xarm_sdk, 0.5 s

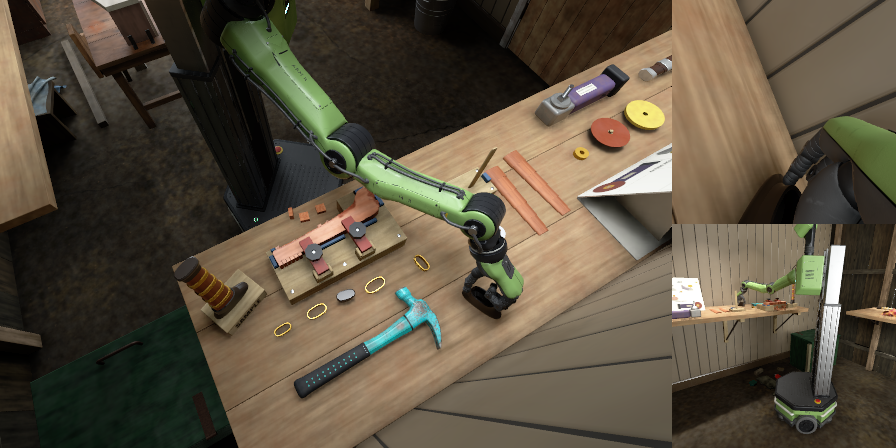R 660 -537 856, -15 -31 -94, 93 -37 -3, 39, tips 15 10 124, 15 84 126, 7 44 69, -10 41 61. Base. Camera 390 -784 1623, -9 42 -90, 98 18 -1
arm.set_servo_cartesian([660.3, -536.9, 856.4, -178.3, 19.7, 69.1])
arm.set_gripper_position(343)
arm.move_thumb(15.0, 10.0, 124.4)
arm.move_index(14.9, 83.8, 125.5)
arm.move_middle(6.5, 43.8, 68.5)
arm.move_ring(-9.9, 41.3, 60.7)
base.move(0.0, 0.0, 0.0)

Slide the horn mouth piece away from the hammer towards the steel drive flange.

arm.set_servo_cartesian([666.3, -539.4, 855.4, -178.4, 27.5, 79.8])
arm.set_gripper_position(213)
arm.move_thumb(15.0, 13.3, 124.4)
arm.move_index(15.9, 79.9, 125.5)
arm.move_middle(6.5, 43.8, 68.4)
arm.move_ring(-9.9, 41.3, 61.3)
base.move(-0.1, 0.0, 0.0)
